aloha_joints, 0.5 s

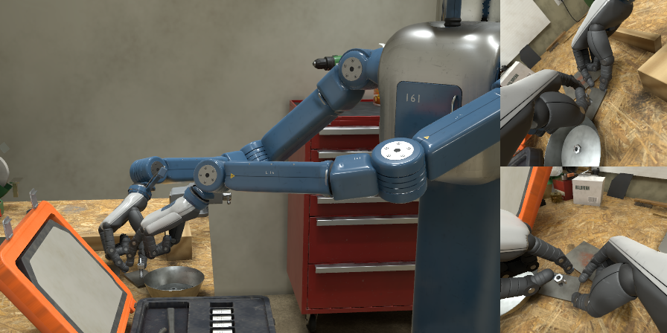R joints 6 46 5 91 63 -57 25, 726 -539 26, 14 52 -84, 94 -34 -5, 13, tips 22 42 176, 23 89 177, 8 62 104, -14 57 92, -30 55 83. L joints 68 -16 -86 55 50 -50 27, 716 -428 46, 3 -2 -100, -62 78 -3, 0, tips 46 -111 134, 40 -156 172, 8 -57 91, -14 -54 83, -31 -53 77. Torso joints 325. Camera 1780 755 698, -74 -63 -24, -65 76 0
[1.179, -0.284, -1.506, 0.960, 0.866, -0.866, 0.464, 0.00, 0.046, -0.111, 0.134, 0.040, -0.156, 0.172, 0.008, -0.057, 0.091, -0.014, -0.054, 0.083, -0.031, -0.053, 0.077, 0.097, 0.808, 0.079, 1.585, 1.099, -0.992, 0.438, 0.09, 0.022, 0.042, 0.176, 0.023, 0.089, 0.177, 0.008, 0.062, 0.104, -0.014, 0.057, 0.092, -0.030, 0.055, 0.083, 0.325]

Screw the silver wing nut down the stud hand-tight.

[1.179, -0.284, -1.505, 0.959, 0.867, -0.865, 0.462, 0.00, 0.046, -0.111, 0.134, 0.040, -0.156, 0.172, 0.008, -0.057, 0.091, -0.014, -0.053, 0.083, -0.030, -0.053, 0.077, 0.094, 0.803, 0.076, 1.583, 1.095, -0.987, 0.440, 0.13, 0.021, 0.039, 0.177, 0.020, 0.094, 0.179, 0.008, 0.062, 0.104, -0.014, 0.057, 0.092, -0.030, 0.056, 0.083, 0.325]
